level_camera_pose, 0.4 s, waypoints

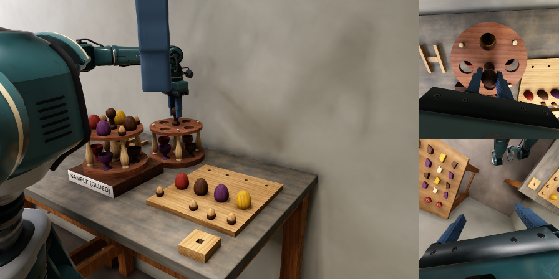R -47 36 308, 0 100 0, -13 0 99, 110. L -127 317 1206, 0 100 0, 64 0 -77, 30. Base. Camera 492, 0 33 94, 100 1 0
R488509327500600500487500599110 L468579551500600500564500423030 B500500500

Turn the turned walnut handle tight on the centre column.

L468579552500600500484500401022
